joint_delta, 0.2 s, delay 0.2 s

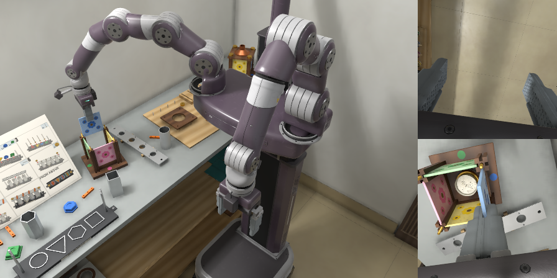R joints 59 53 23 63 0 41 135, 316 -615 222, 1 -1 -100, -26 -97 0, 3. L joints 3 10 34 106 0 30 -3, 389 207 332, 0 0 -100, 0 100 0, 94. Torso joints 905. Base. Camera 874 542 1108, -57 -51 -65, -66 75 -1

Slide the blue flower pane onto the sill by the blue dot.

R501525501485500489499497 L499500500500500500501500 B500500500
